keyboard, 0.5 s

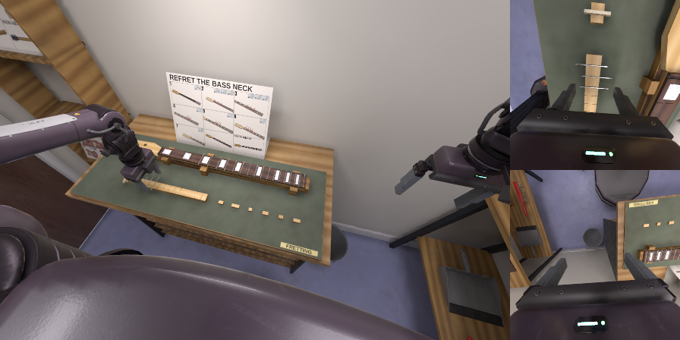R 380 375 200, 0 100 0, -96 0 27, 110. L -388 619 394, 0 100 0, 25 0 97, 72. Base. Head 16 54. Camera 680, 0 82 58, 100 0 0

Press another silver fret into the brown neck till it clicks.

L> a1 f1 s1
